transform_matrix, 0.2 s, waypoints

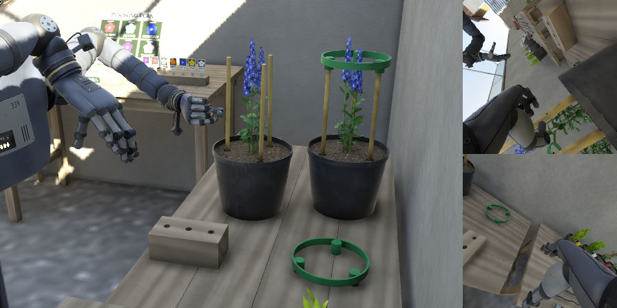R 433 -83 355, 0 0 -100, 100 0 0, 96, tips 15 -12 123, 21 106 124, 4 106 125, -13 107 122, -28 104 102. L 432 433 262, 99 12 1, -12 99 2, 17, tips 17 -24 106, 17 -69 108, 6 -43 74, -10 -41 65, -21 -39 60. Base. Camera 981 -790 686, -36 86 -37, 92 39 0
right matrix: 0.000 1.000 -0.001 0.433 1.000 0.000 0.000 -0.083 0.000 -0.001 -1.000 0.355; gripper: 0.096; thumb: 0.015 -0.012 0.123; index: 0.021 0.106 0.124; middle: 0.004 0.106 0.125; ring: -0.013 0.107 0.122; little: -0.028 0.104 0.102
left matrix: 0.006 -0.120 0.993 0.432 0.017 0.993 0.120 0.433 -1.000 0.016 0.008 0.262; gripper: 0.017; thumb: 0.017 -0.024 0.106; index: 0.017 -0.069 0.108; middle: 0.006 -0.043 0.074; ring: -0.010 -0.041 0.065; little: -0.021 -0.039 0.060
base: 0.000 0.000 0.000

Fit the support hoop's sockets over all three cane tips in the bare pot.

right matrix: 0.001 1.000 -0.001 0.433 1.000 -0.001 0.000 -0.083 0.000 -0.001 -1.000 0.355
left matrix: -0.084 -0.105 0.991 0.420 -0.036 0.994 0.103 0.414 -0.996 -0.027 -0.087 0.268; gripper: 0.018; ring: -0.010 -0.040 0.065
